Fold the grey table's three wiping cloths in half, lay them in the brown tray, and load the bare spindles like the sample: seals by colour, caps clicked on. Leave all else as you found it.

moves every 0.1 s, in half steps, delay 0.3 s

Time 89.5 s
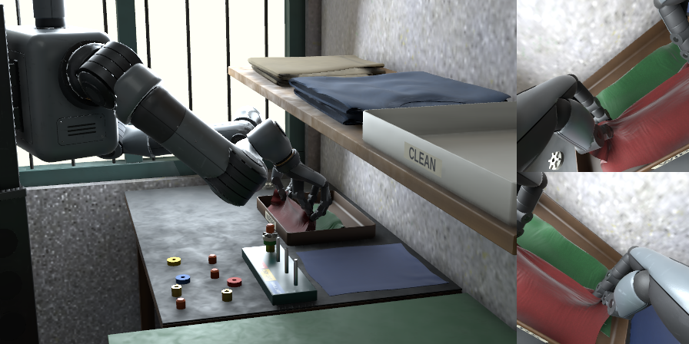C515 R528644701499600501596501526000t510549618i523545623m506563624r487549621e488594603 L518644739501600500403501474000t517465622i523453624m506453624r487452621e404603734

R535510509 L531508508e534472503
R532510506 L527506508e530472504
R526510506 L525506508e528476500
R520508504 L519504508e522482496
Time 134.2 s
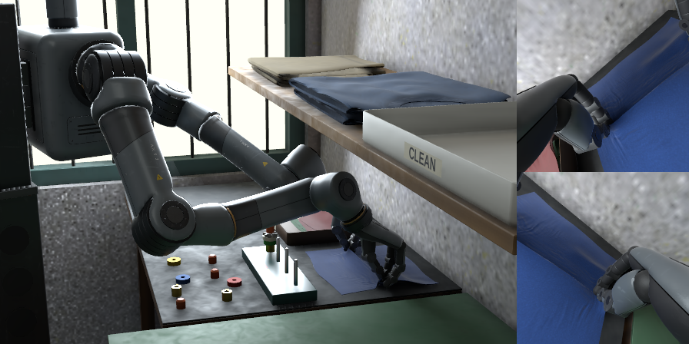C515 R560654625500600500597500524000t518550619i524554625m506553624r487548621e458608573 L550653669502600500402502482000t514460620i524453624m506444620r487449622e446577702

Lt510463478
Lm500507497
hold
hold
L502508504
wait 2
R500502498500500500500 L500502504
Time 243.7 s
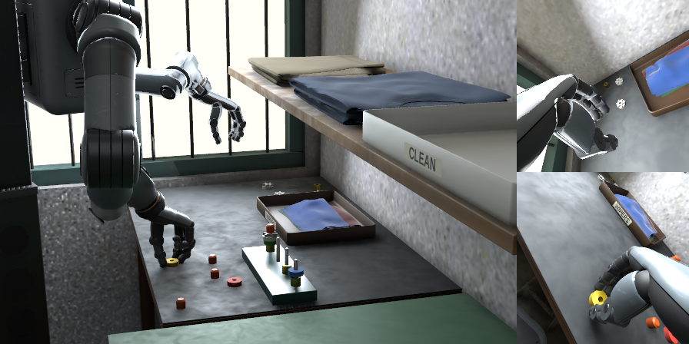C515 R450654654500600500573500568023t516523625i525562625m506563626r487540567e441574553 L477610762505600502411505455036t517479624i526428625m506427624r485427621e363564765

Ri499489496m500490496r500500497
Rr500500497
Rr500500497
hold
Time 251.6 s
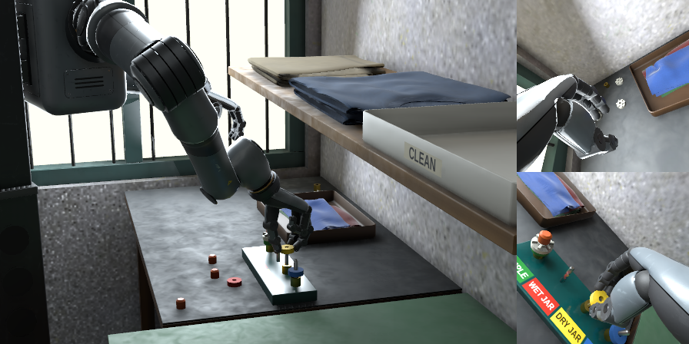C515 R512638627500600500587500550020t517525624i525561624m506562624r486543556e466539544 L477610762505600502411506455036t517479624i526428625m506427624r485427621e363564765

R500512498m500487495
R500512498
R500514498
hold
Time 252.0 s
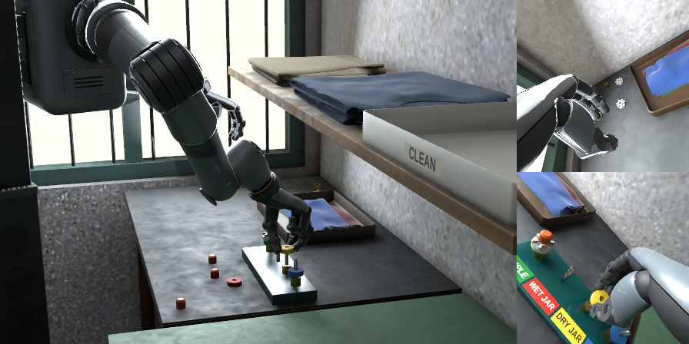C515 R512638627501600500586499550020t516526624i525560624m506562623r486543556e466540544 L477610762505600502411506455036t517479624i526428625m506427624r485427621e363564765

hold
hold
hold
hold
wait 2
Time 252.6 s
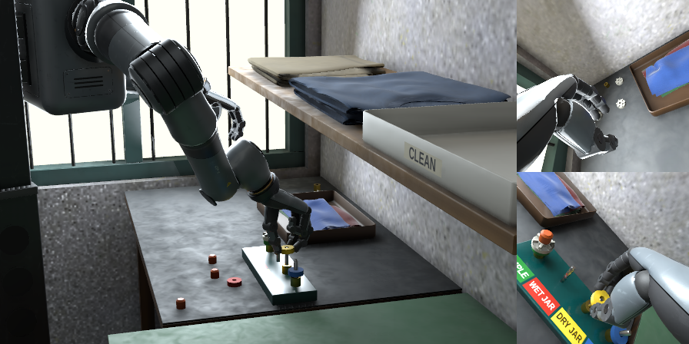C515 R512638627501600500586499550020t516526624i525560624m506562624r486543556e466540544 L477610762505600502411506455036t517479624i526428625m506427624r485427621e363564765

R500514498
hold
hold
hold
Rt505531489m500487495
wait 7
R500514496t507537484i499482493m500484493
R500518496t507539483m500483492
Ri498481492
R498518496
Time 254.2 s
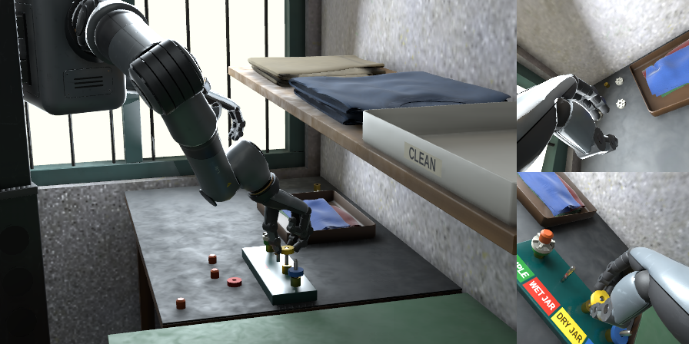C515 R512638627501600500586499550019t516526624i525560624m506562624r486543556e466540544 L477610762505600502411506455036t517479624i526428625m506427624r485427621e363564765

hold
R500518496
R500518496
R500520496
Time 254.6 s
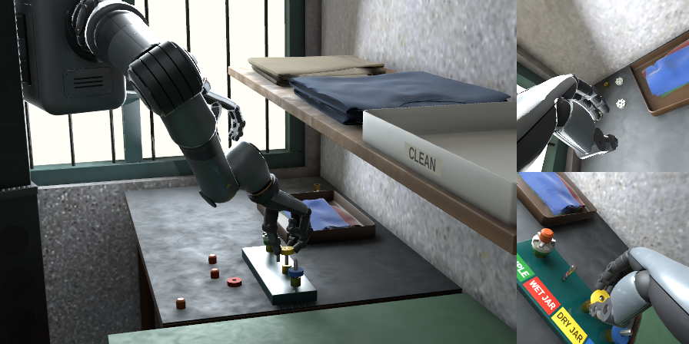C515 R512639627501600500586499550019t517526624i525560624m506562623r486543556e465541544 L477610762505600502411506455036t517479624i526428625m506427624r485427621e363564765

Rt504539483
hold
R500518496
hold
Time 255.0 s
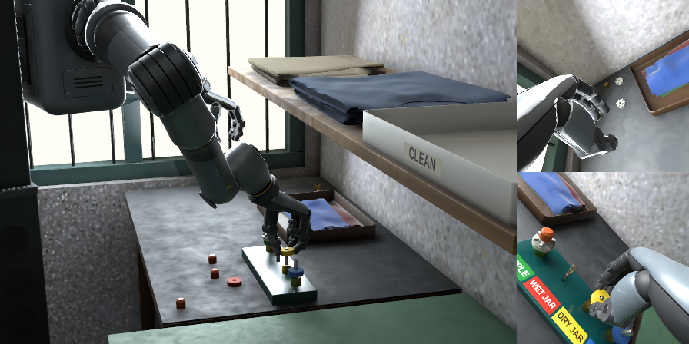C515 R512640627501600501586499550019t517526624i525560624m506562623r486543556e465542544 L477610762505600502411506455036t517479624i526428625m506427624r485427621e363564765

R500518494
R500518494
R500518496
R500518496
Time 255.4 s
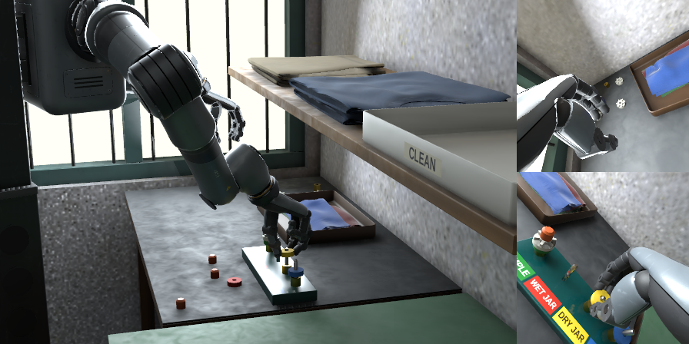C515 R512640627501600501586499551019t516526623i525560624m506562623r486543556e465542545 L477610762505600502411506455036t517479624i526428625m506427624r485427621e363564765

R500518496
R500518494
R500518494
R500518496
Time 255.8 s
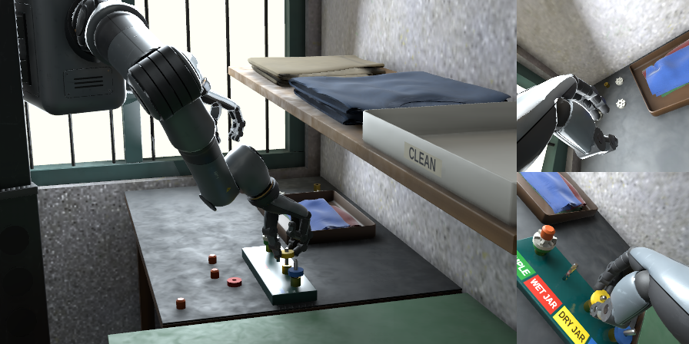C515 R512641627501600500586499551019t516526623i525560624m506562623r486543556e465543545 L477610762505600502411506455036t517479624i526428625m506427624r485427621e363564765

hold
hold
hold
R500516494
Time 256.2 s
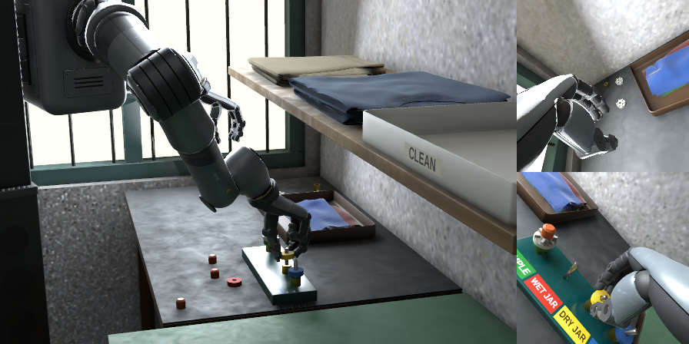C515 R512641627501600500586499551019t516526623i525560624m506562623r486543556e465543545 L477610762505600502411506455036t517479624i526428625m506427624r485427621e363564765

R500518494t507539483m500482492
R498520494
R498520494
hold
R498518496
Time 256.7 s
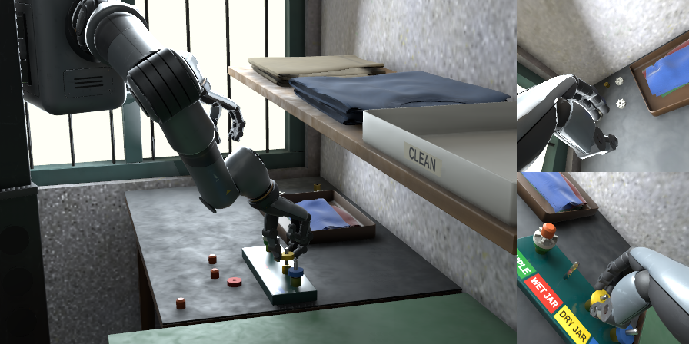C515 R512642627501600501586499551019t517526624i525560624m506562623r486543556e465544545 L477610762505600502411506455036t517479624i526428625m506427624r485427621e363564765

R498520496
R498520496
hold
R500518496
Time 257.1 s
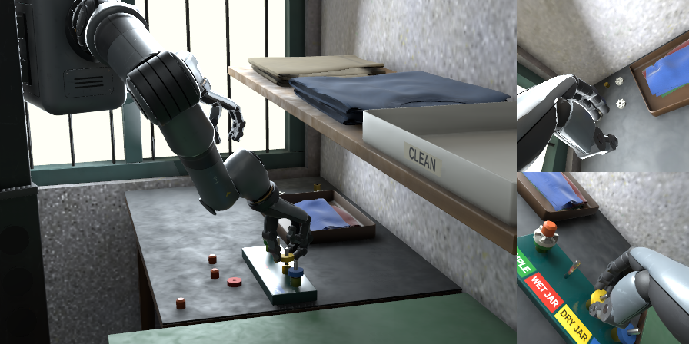C515 R512643627501600500586499551019t518526624i525560624m506562623r486543556e464545545 L477610762505600502411506455036t517479624i526428625m506427624r485427621e363564765

R500520496
R498520496
hold
R498520494
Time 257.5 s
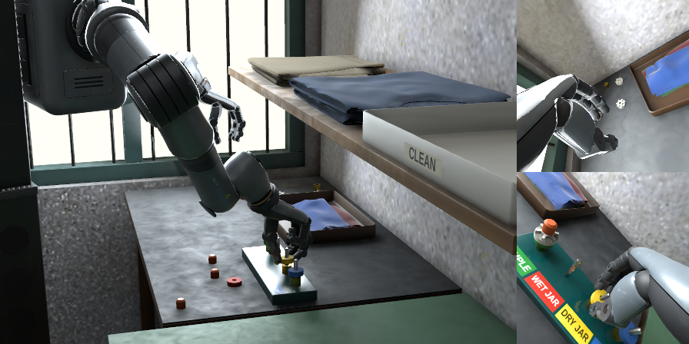C515 R512644627501600501586499550019t518526624i525560624m506562623r486543556e464546545 L477610762505600502411506455036t517479624i526428625m506427624r485427621e363564765

hold
R498520496
hold
R498520496t504539483
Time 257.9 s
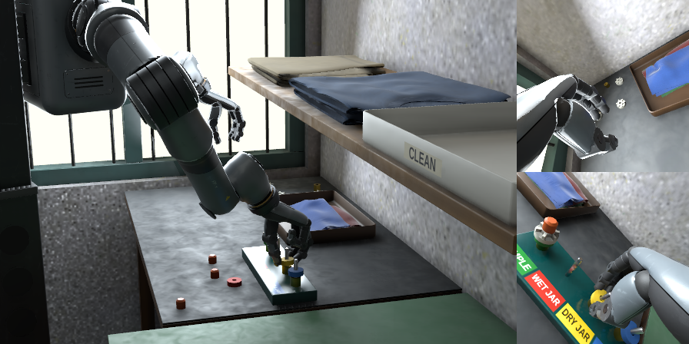C515 R512645627501600501586499550019t518526624i525560624m506562623r486543556e464547545 L477610762505600502411506455036t517479624i526428625m506427624r485427621e363564765

hold
R498522494
hold
hold
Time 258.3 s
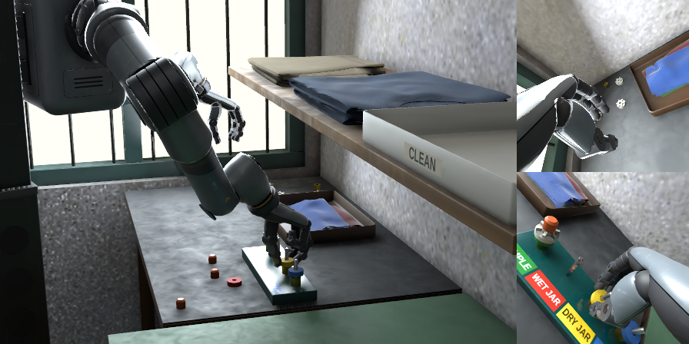C515 R512645627501600501586499550019t517526623i525560624m506562623r486543556e463547545 L477610762505600502411506455036t517479624i526428625m506427624r485427621e363564765

R498522494
hold
hold
R498524494
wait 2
R504502500500500500500
hold
R504506500
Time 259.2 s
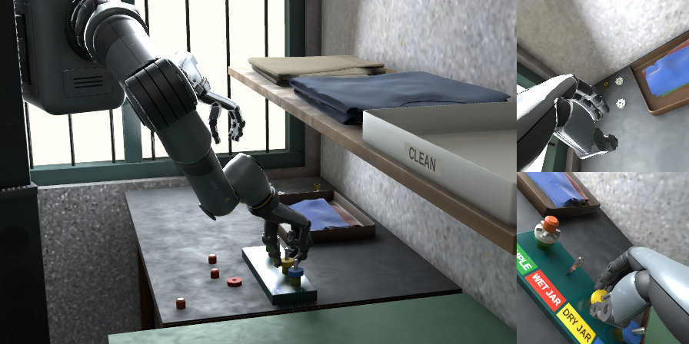C515 R512645627501600501586499550019t517526623i525560624m506562623r486543556e463547545 L477610762505600502411506455036t517479624i526428625m506427624r485427621e363564765

hold
R500500500
hold
hold
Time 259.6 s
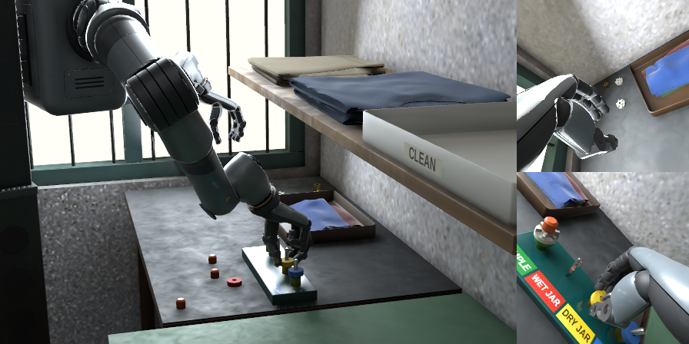C515 R512645628501600501586499550019t517526624i525560624m506562624r486543556e463547545 L477610762505600502411506455036t517479624i526428625m506427624r485427621e363564765

hold
hold
R500514498500500502500t502523493i499490497m500490496
R498524496t500502500i500499500m500499500
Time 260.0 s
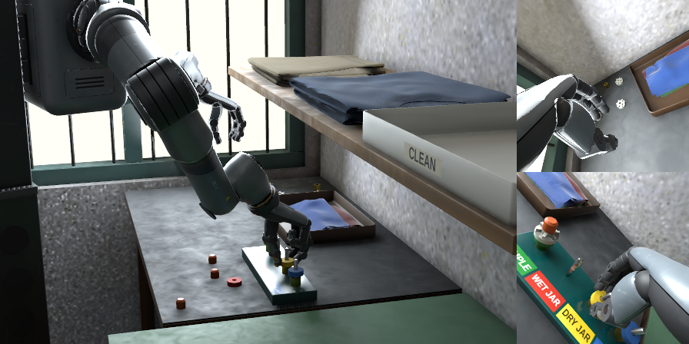C515 R512645628501600501586499550019t517526624i525560624m506562624r486543556e463547545 L477610762505600502411505455036t517479624i526428625m506427624r485427621e363564765

R498524494498500504500t500499500i500501500m500501500
Rt500499500i500502500m500502500
Rt500498500i500501500m500501500
R498506496500502500500t500498500i500502500m500502500
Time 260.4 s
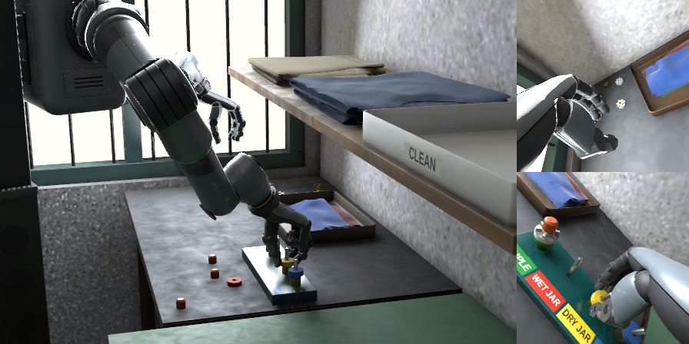C515 R512645628501600501586499550020t516525624i525560624m506562624r486543556e463548545 L477609762505600502411506455036t517479624i526428625m506427624r485427621e363564765

R498498500500502500500t500494500i501509500m500508500r500499503
Rt500491500i501514500m500513500r500499505
Ri501513500r500499505
Rt500496500r500499505
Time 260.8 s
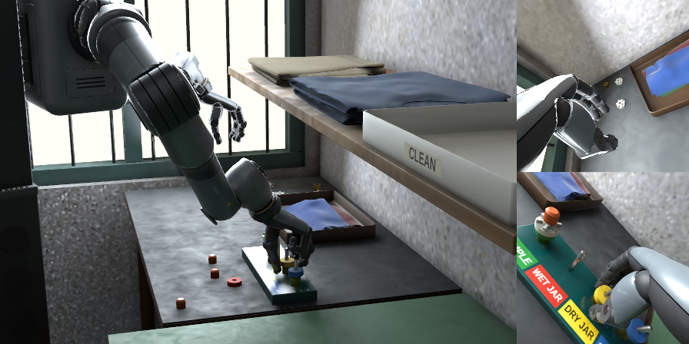C515 R512648627499600500587501550024t517523624i525563625m506565624r486543556e463549546 L477610762505600502411505455036t517479624i526428625m506427624r485427621e363564765

Rr500499505
Rr500499504
Rr500499503
R500494500
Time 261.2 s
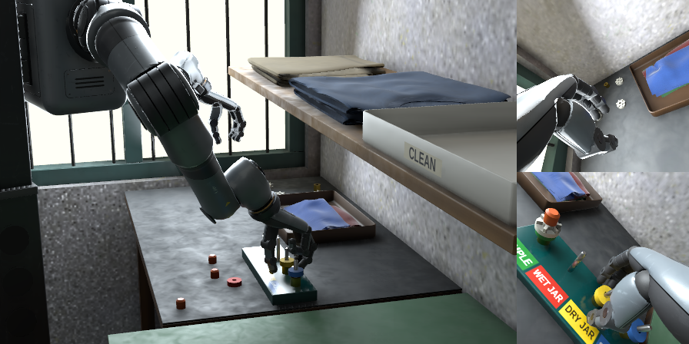C515 R512648627499600500587501550046t517515624i526577625m506577624r487542562e463549546 L477610762505600502411505455036t517479624i526428625m506427624r485427621e363564765

R500486500
R500476500
R498468500
R498460500
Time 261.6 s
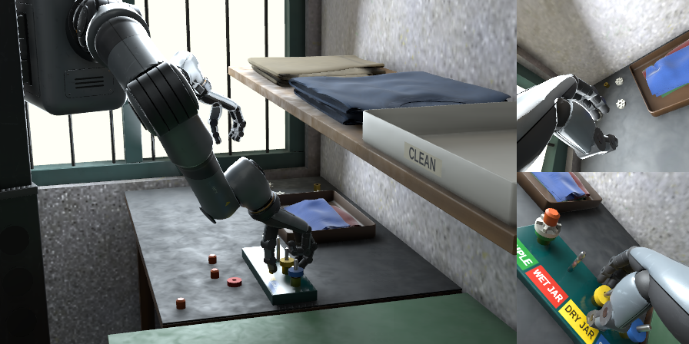C515 R512647627499600500587501550047t517515624i526578625m506578624r487540566e463549546 L477610762505600502411505455036t517479624i526428625m506427624r485427621e363564765

R500456502
R498456502500498500500
R494458500
R480472496500490500500e508452499
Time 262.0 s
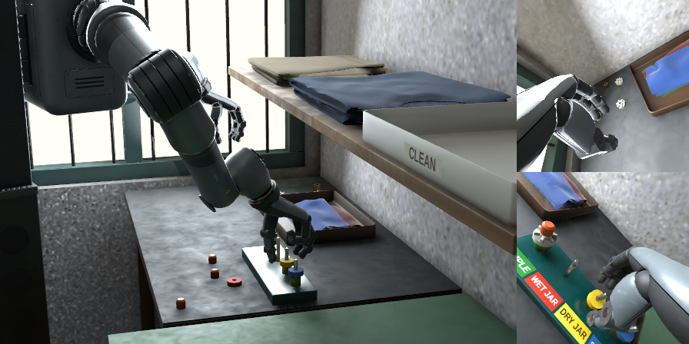C515 R512639627499600500587501550047t517515624i526578625m506578624r487540566e465540544 L477610762505600502411505455036t517479624i526428625m506427624r485427621e363564765

R466488495500482500500
R458498495500478500500
R454502494500478500500
R452504492500478500500
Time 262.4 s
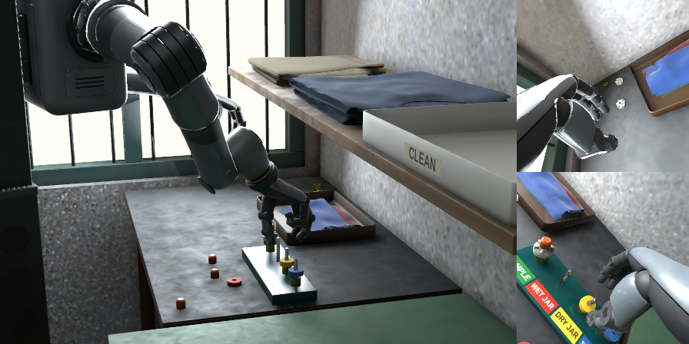C515 R510632627500600500585501552047t517515624i526578625m506578624r487540566e467532544 L477610762505600502411505455036t517479624i526428625m506427624r485427621e363564765

R454504492500476500500
R456508495500474500500
R460512495500476500500
R466518497502476500500
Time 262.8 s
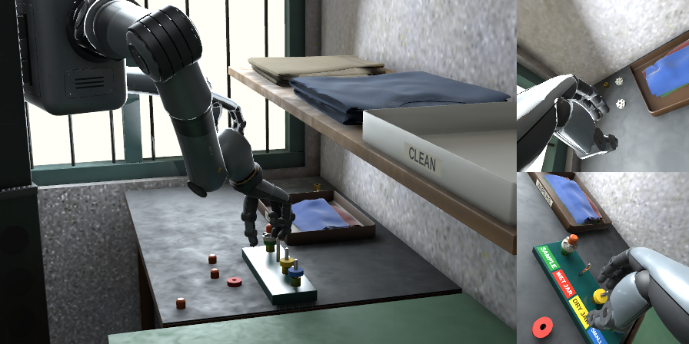C515 R499632625500600499574500567047t517515624i526578625m506578624r487540566e464526542 L477610762505600502411505455036t517479624i526428625m506427624r485427621e363564765

R470522500502474500500
R470526502500472502500
R470526502500472502500
R472526502500474500500
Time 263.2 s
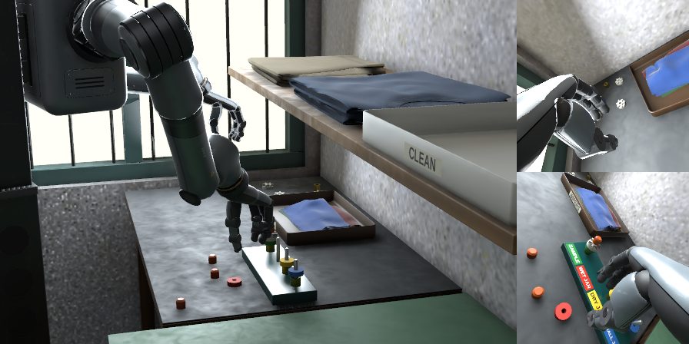C515 R492635624500600500562500578047t517515624i526578625m506578624r487540566e462527541 L477610762505600502411505455036t517479624i526428625m506427624r485427621e363564765

R476528500500478500500
R486536499500486500500
R494542500
R498540500
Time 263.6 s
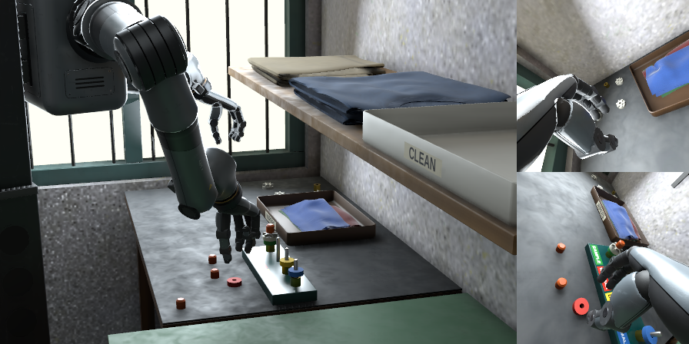C515 R485641625500600500543500590047t517515624i526578625m506578624r487540566e460533541 L477610762505600502411505455036t517479624i526428625m506427624r485427621e363564765

R498536500
R500528500
R500518500
R500508500
